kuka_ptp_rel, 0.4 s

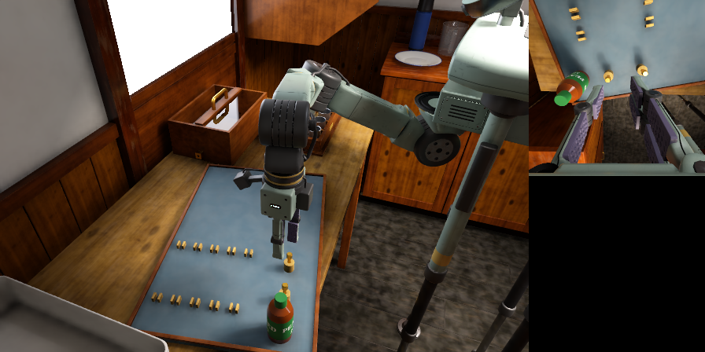R joints -32 116 -83 78 -65 102 101, 363 531 157, 0 -1 -100, 24 -97 1, 36. Torso joints 584. Base. Camera 120 952 665, 45 -67 -59, -83 -55 -1

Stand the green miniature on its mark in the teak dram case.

PTP_REL {A1 -15.08, A2 -1.30, A3 -5.57, A4 -16.94, A5 -3.12, A6 1.36, A7 -3.24}
